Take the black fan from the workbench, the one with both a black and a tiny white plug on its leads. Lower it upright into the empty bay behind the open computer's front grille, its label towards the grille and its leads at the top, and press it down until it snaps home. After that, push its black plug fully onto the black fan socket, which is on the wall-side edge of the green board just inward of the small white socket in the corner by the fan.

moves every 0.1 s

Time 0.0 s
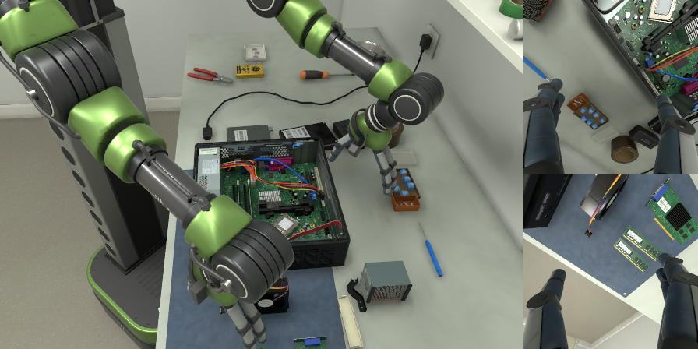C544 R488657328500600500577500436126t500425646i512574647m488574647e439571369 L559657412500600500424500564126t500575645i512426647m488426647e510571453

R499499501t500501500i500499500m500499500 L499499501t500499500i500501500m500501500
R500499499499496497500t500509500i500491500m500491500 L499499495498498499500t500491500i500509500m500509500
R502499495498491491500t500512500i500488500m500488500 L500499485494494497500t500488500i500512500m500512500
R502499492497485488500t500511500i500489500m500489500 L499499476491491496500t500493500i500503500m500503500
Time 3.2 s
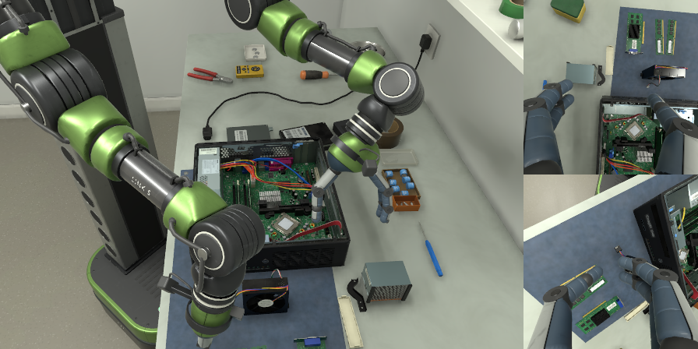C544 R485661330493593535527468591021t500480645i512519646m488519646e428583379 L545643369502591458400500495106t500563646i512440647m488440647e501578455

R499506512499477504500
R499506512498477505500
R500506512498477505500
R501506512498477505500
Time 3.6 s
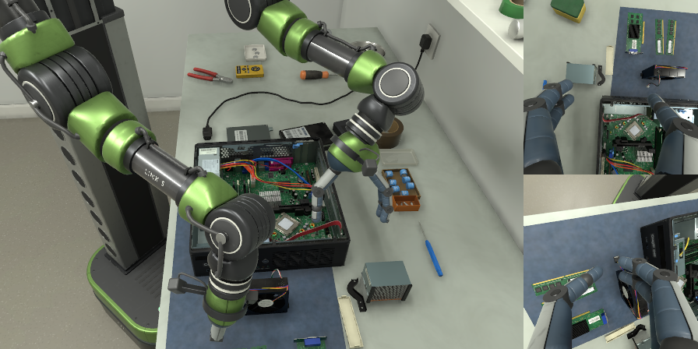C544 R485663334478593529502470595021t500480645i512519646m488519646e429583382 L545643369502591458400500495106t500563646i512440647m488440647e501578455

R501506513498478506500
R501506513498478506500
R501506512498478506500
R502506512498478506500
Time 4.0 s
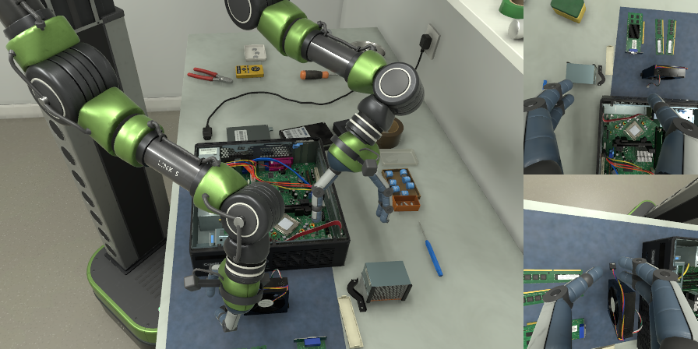C544 R485666338464591519478472593021t500480645i512519646m488519646e430584386 L545643369502591458400500495106t500563646i512440647m488440647e501578455

R502506512497478507500
R502506513497478508500
R503505512497478508500
R502504510497483506500
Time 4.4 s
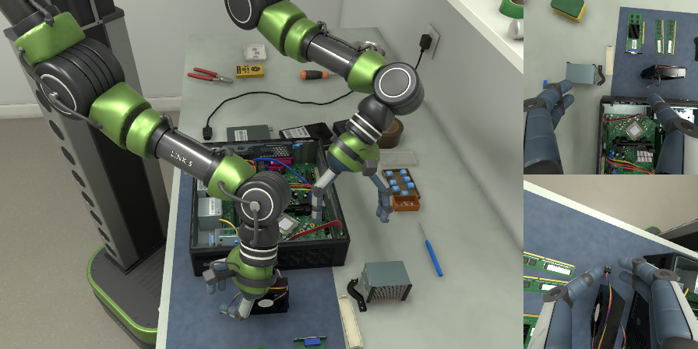C544 R486668341452588504456472585021t500480645i512519646m488519646e432584390 L545643369502591458400500495106t500563646i512440647m488440647e501578455

hold
hold
R499499500
hold
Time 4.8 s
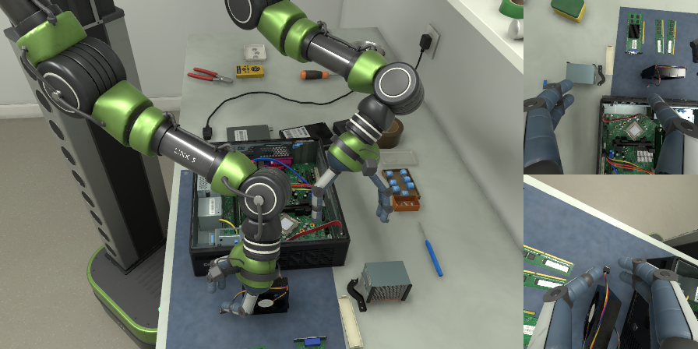C544 R487668342450587501452472583021t500480645i512519646m488519646e432585391 L545643369502591458400500495106t500563646i512440647m488440647e501578455

hold
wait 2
R498498501 L498498502
hold
hold
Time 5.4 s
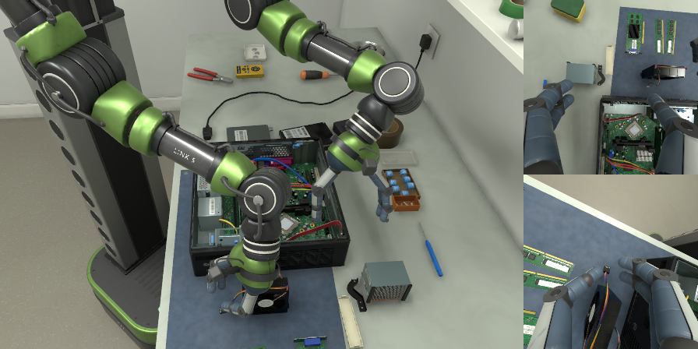C544 R486668342450587501453472583021t500480645i512519646m488519646e432585391 L545643370502591458400500495106t500563646i512440647m488440647e500578455

hold
R499499501
R499501501 L499502500
R499507501e503506498 L499507501e502506498
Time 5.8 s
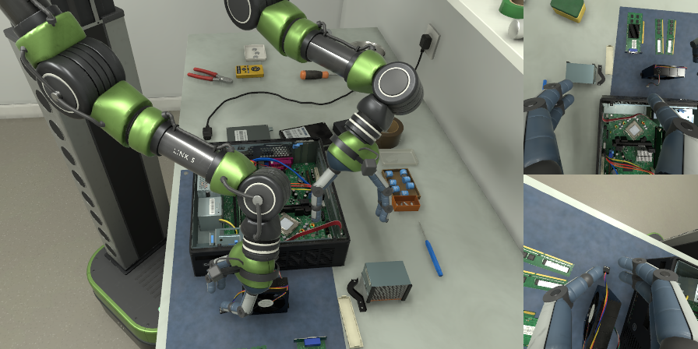C544 R486668342450587501453472583021t500480645i512519646m488519646e432585391 L545643369502591458400500494106t500563646i512440647m488440647e501578455

R499513501e503513498 L499513501e502513498
R499515501e502516499 L499514501e501516499
Re502510499 L500509500e502510498
R499503500
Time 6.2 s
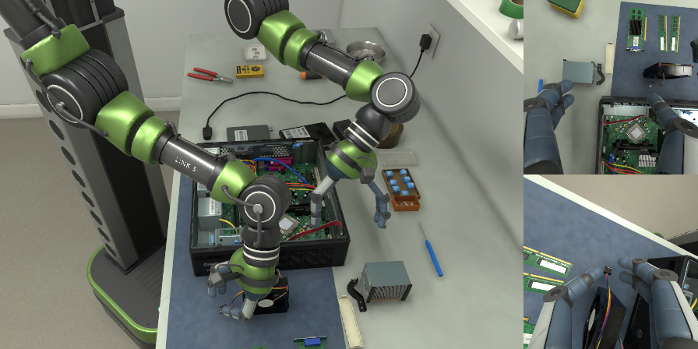C544 R486673342450587501453472583021t500480645i512519646m488519646e432590391 L545648369502591458400500494106t500563646i512440647m488440647e500583455

L499500501
hold
R499499501
hold
R500500501
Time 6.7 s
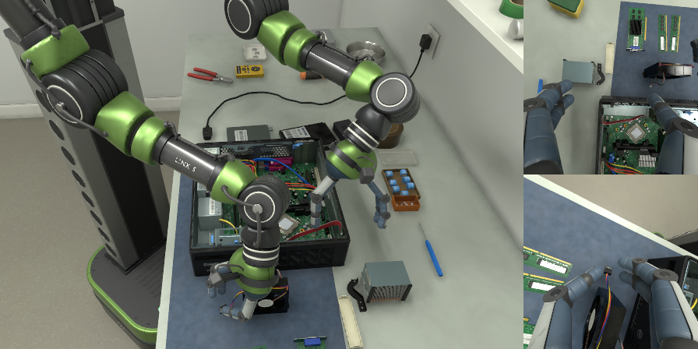C544 R486673342450587501453472583021t500480645i512519646m488519646e432590391 L545648370502591458400500495106t500563646i512440647m488440647e501583455

R499506502501499499500
R499513503501498498500
R499517503501498497500
R499517502
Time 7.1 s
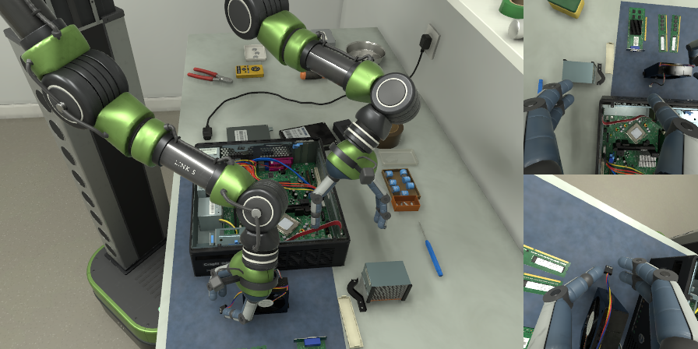C544 R486676343451587501451472583021t500480645i512519646m488519646e432590391 L545648370502591458400500495106t500563646i512440647m488440647e501583455

R499515501
R499513501
R499509501
hold
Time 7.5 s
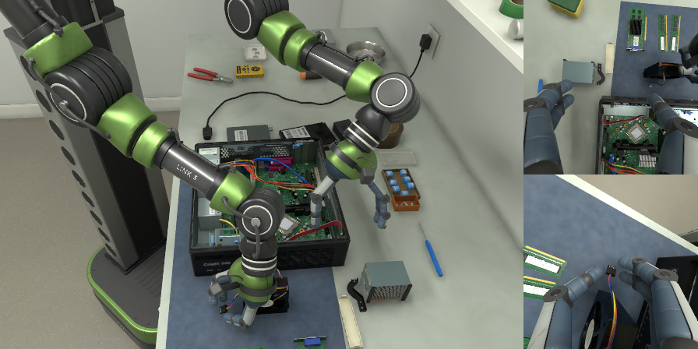C544 R487682343453588501450472582021t500480645i512519646m488519646e434588390 L545648370502591458400500495106t500563646i512440647m488440647e501583455

hold
hold
Rt500504500i500496500m500496500
hold
Rt500504500i500495500m500495500
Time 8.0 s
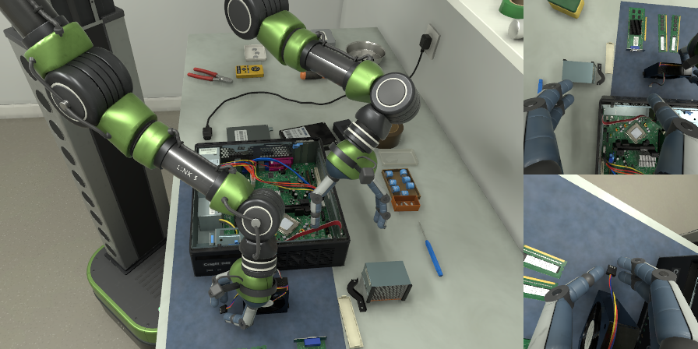C544 R487682343453588501450472582019t500482645i512517646m488517646e434588390 L545648370502591458400500495106t500563646i512440647m488440647e501583455

Rt500501500i500499500m500499500
Rt500503499i500498499m500498499
Rt500501500i500499500m500499500
Rt500502499i500498499m500498499
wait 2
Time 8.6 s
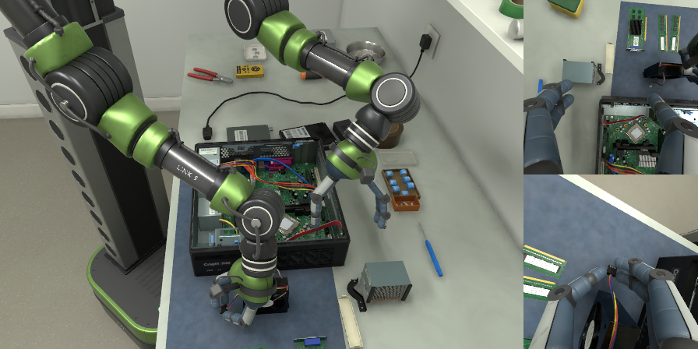C544 R487682343453588501450472582010t500486644i512513646m488513646e434588390 L545648370502591458400500495106t500563646i512440647m488440647e501583455

Rt500501500i500499500m500499500
hold
hold
R501490495500500493500
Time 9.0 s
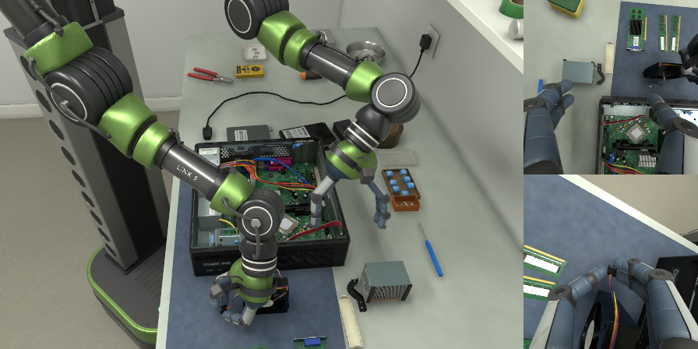C544 R487682343453588501450472582010t500486645i512512646m488514646e434588390 L545648370502591458400500495106t500563646i512440647m488440647e501583455

R502481490501500485500m500498500
R503475486501501480500
R503475485501501478500
R504479484501501478500
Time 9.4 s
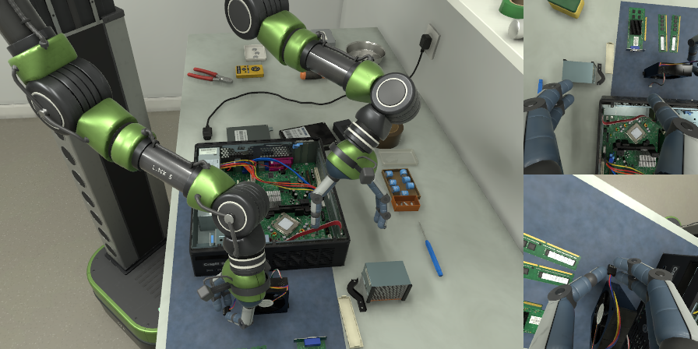C544 R488677339468595502447480582010t500486645i512512646m488513646e422595393 L545648370502591458400500495106t500563646i512440647m488440647e501583455

R505482483501501478500t500501500 L497500499
R506486482500501479500 L485503491
R507488482500501479500i500499500 L471506483
R507490482500501479500 L460509477
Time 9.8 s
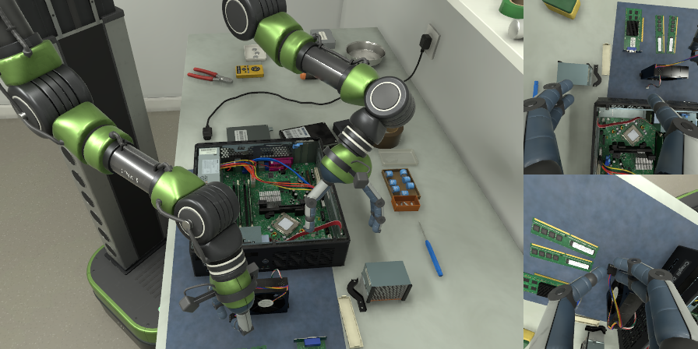C544 R491670332498600503444496583009t500486645i512512646m488513646e413598394 L541649367502591458400500495106t500563646i512440647m488440647e499583454

R507490481501501478500t500502499m500498499 L457509475
R509490481501501478500 L456509475
R513491482501501478500 L457509475
R518492484500501479500t500501500 L458510476
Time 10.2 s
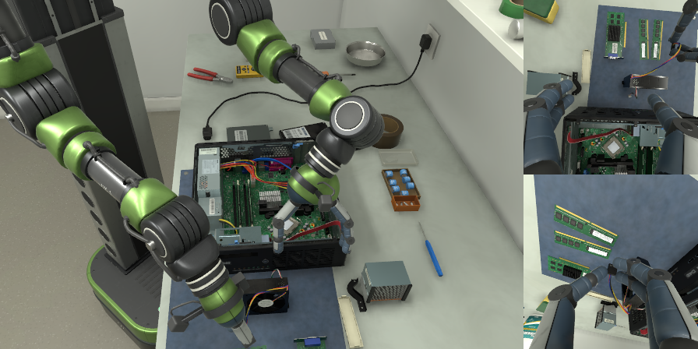C544 R496667326524597505446509583008t500487644i512511646m488513646e409599394 L525652357503591458400500494106t500563646i512440647m488440647e492585451

R521493486500501480500 L460511478
R516494490500501486500 L464512483
L468514489
R502498500 L472516494
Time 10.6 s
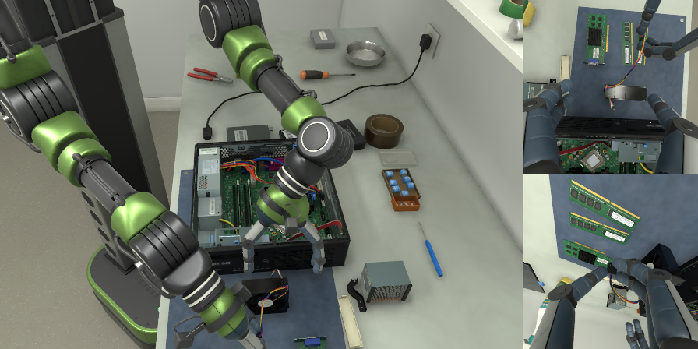C544 R502665321541591505449519584009t500487645i512511646m488513646e409599392 L512657350503591458400500494106t500563646i512440647m488440647e487585448

R500499502500500499500 L475516498
L483511500
hold
hold
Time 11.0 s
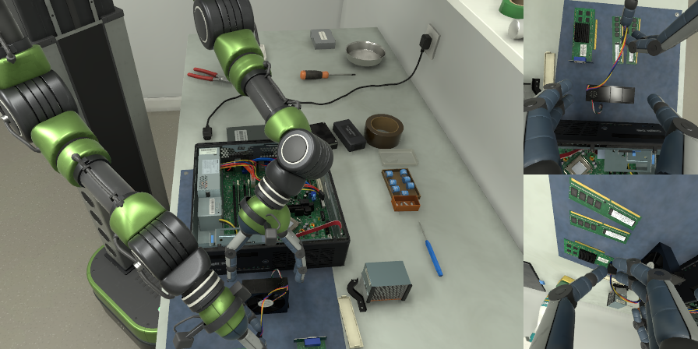C544 R502665322542591505449519584009t500487645i512511646m488513646e409599392 L506661349503591458400500494106t500563646i512440647m488440647e484586448

hold
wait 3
L500499502
R500499502
hold
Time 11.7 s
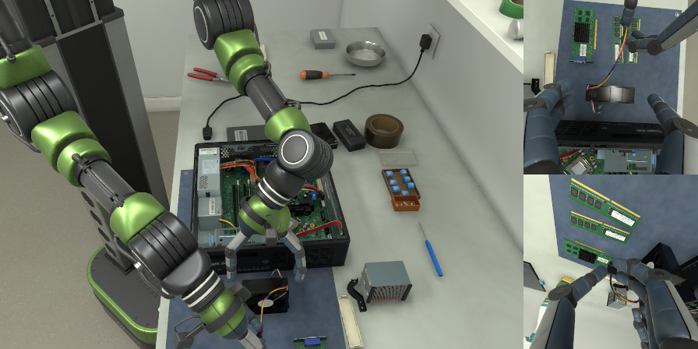C544 R502665322542591505449519584009t500487645i512511646m488513646e409599392 L506662350502591458400500495106t500563646i512440647m488440647e484586448

hold
hold
L499508502500499500500
L499518502
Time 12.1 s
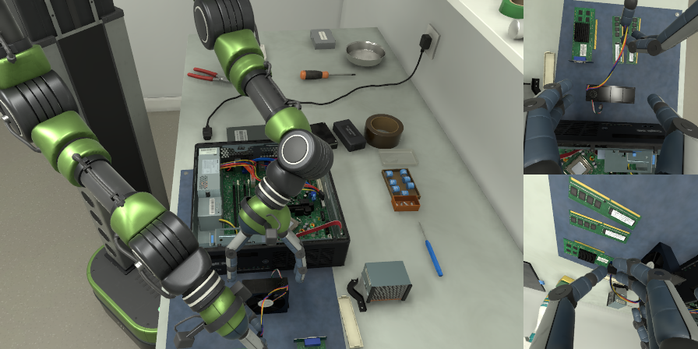C544 R502665322542591505449519584009t500487645i512511646m488513646e409599393 L506662350503591458400500494106t500563646i512440647m488440647e484586448

L499524502500498500500
L500523502
L500519502
L500515502
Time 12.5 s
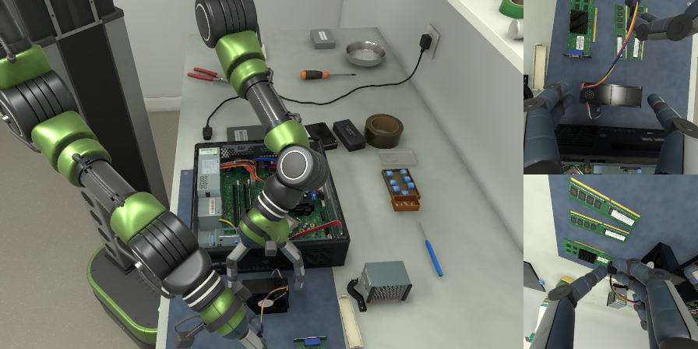C544 R502665322542591505449519584009t500487645i512511646m488513646e409599393 L506671350503591458400500493106t500563646i512440647m488440647e486583445

L500508501
hold
hold
Lt500496500i500504500m500504500
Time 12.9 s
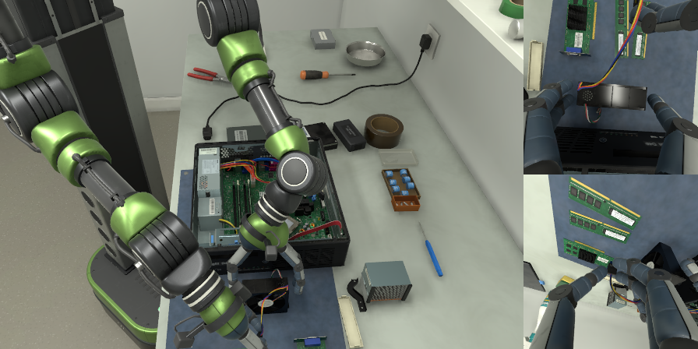C544 R502665322542591505449519584009t500487645i512511646m488513646e409599393 L506673350503591458400500493106t500562646i512440647m488440647e487581443

Lt500488500i500511500m500511500
Lt500488500i500512500m500512500
Lt500488500i500512500m500512500
Lt500497500i500501500m500501500
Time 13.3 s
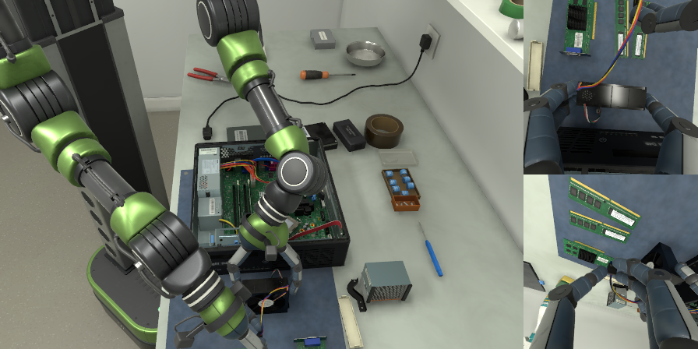C544 R502665322542591505449519584009t500487645i512511646m488513646e409599393 L506673350503591458400500493085t500552645i512450647m488450647e487581443

Lt500486500i500509500m500509500
Lt500472497i500519499m500520499
Lt500464495i500528498m500528498
hold
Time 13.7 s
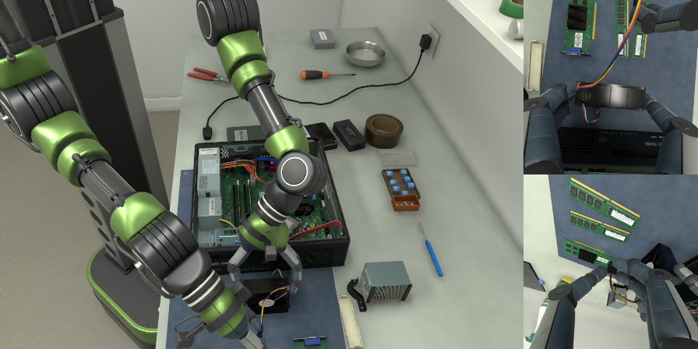C544 R502665322542591505449519584009t500487645i512511646m488513646e409599393 L506673350503591458400500493082t500549645i512450647m488450647e487581443

Lt500463493i500532496m500532496
Li500531496m500531496
Lt500464493
hold
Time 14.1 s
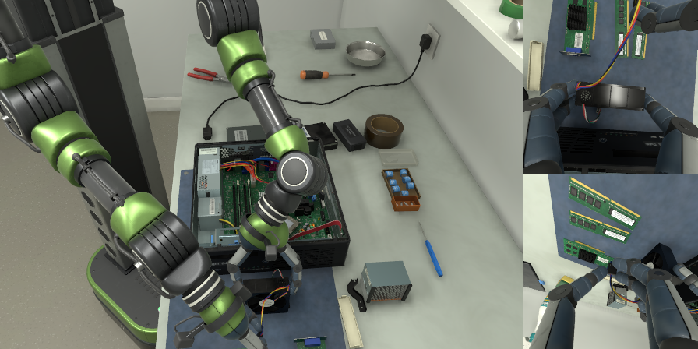C544 R502665322542591505449519584009t500487645i512511646m488513646e409599393 L506673350503591458400500493081t500549645i512451647m488451647e487581443

Lt500465494i500530497m500530497
hold
Lt500467495i500529497m500529497
R500497501 L499498502
R500490501 L499491502i500528497m500528497
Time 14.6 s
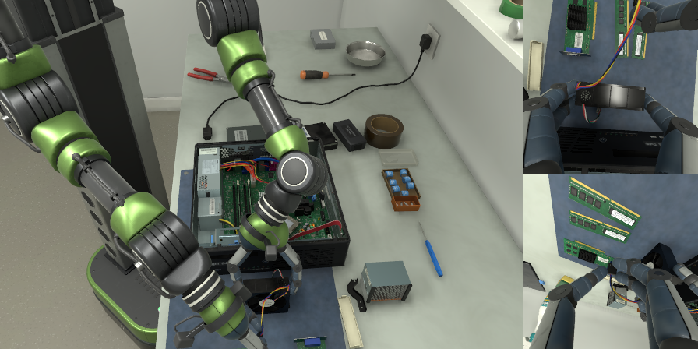C544 R502665322542591505449519584009t500487645i512511646m488513646e409599393 L506673350503591458400500493082t500549645i512450647m488450647e487581443

R500481501m500497499 L499481502
R499469501 L500468501
R499460502 L499459502
R499453502 L499452502
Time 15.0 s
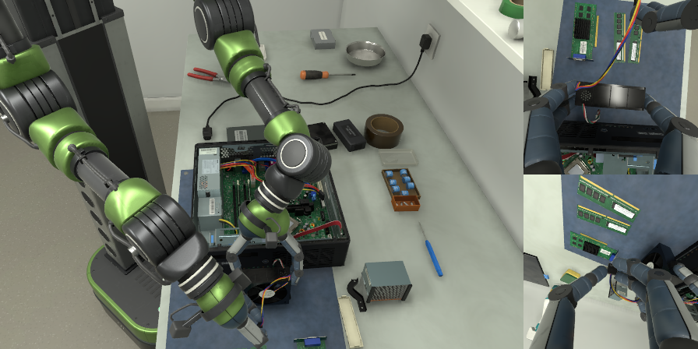C544 R502654322542591505449519584009t500487645i512511646m488513646e407599394 L506662350503591458400500492082t500549645i512450647m488450647e484586448

R500451502 L500450503
R503454506 L502454506
R507460512 L506461512
R513472522 L512473522
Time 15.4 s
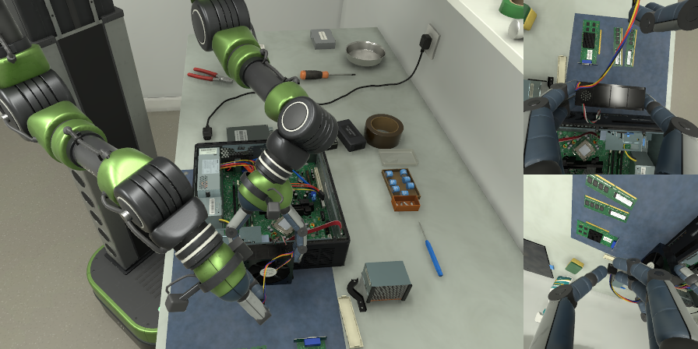C544 R503639324542591505449519584009t500487645i512511646m488513646e407599394 L507647352504591458400500492082t500549645i512450647m488450647e482589453

R518483532500499500500 L517484533500499500500
R522493541 L522493541
R523497545 L523497545
R524500546500499500500 L524499545
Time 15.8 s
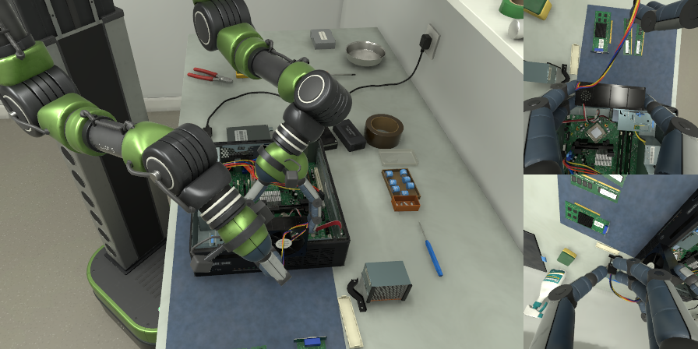C544 R510636336542591505449519584009t500487645i512511646m488513646e408600398 L514644364504591458400500492082t500549645i512450647m488450647e482594462

R523501544 L523501544500499500500
R520507539 L519507539
R514514532 L513514532
R508521523 L507521522
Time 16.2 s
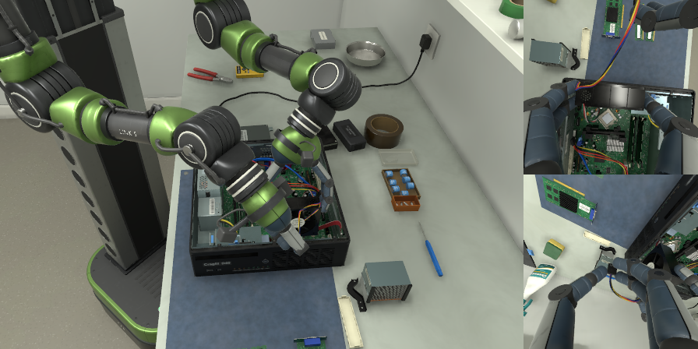C544 R518639351542591505448519583009t500487645i512511646m488513646e408600401 L521647379504591458400500491082t500549645i512450647m488450647e481597470

R503524514 L503523514
R500518506 L501518507
R499509503
hold
